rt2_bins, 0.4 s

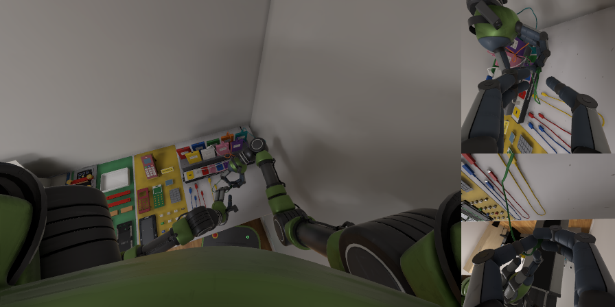R 347 14 145, -61 24 -75, 1 -95 -31, 0, tips 0 -10 128, 12 2 129, -12 11 131. L 296 26 184, 81 -22 -55, -58 -44 -68, 26, tips 0 22 146, 12 -21 147, -12 -21 146. Base. Head 3 62. Camera 96 4 953, 47 2 -88, 5 -100 0

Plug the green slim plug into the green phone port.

0 128 128 128 128 129 127 255 128 128 128 128 128 128 128 128 128 127 128 128 128 128 128 203 128 128 128 128 128 128 128 128 128 128 128 128 128 128
